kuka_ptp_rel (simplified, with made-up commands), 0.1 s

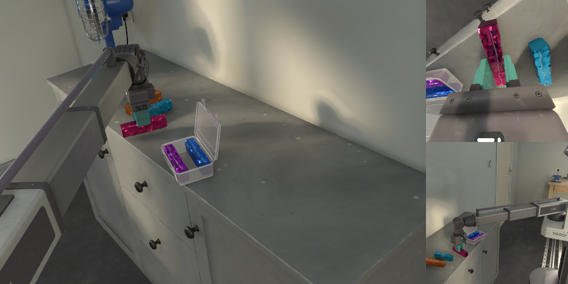R joints -47 224 224 0 -90 -115, 633 618 54, 0 0 -100, 32 95 1, 27. Torso joints 567. Base. Camera 170 -412 644, 47 70 -53, 79 -61 -10

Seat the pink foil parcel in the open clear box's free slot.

GRIP(25.8)
SET_torso({t1 10.2})
